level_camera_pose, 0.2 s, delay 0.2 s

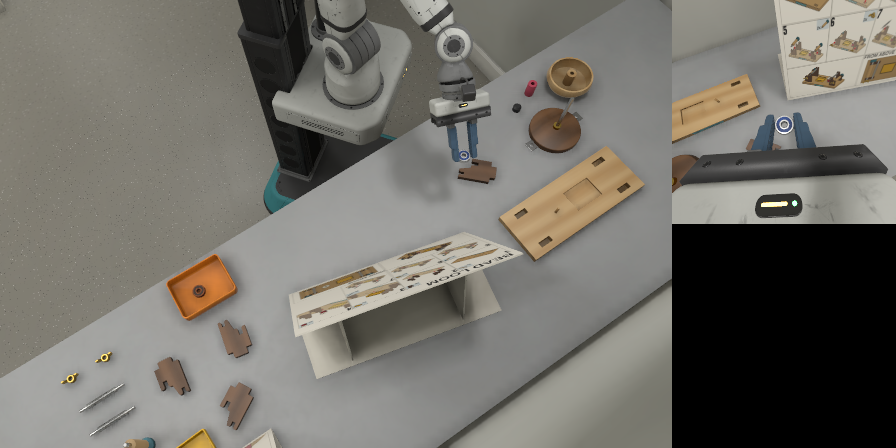R 207 1050 579, 15 72 -68, -97 -1 -22, 27. Camera 2078, -5 93 38, 100 6 0
R552763395515572432403499478027

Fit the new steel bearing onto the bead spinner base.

R576759408528572437409499459000
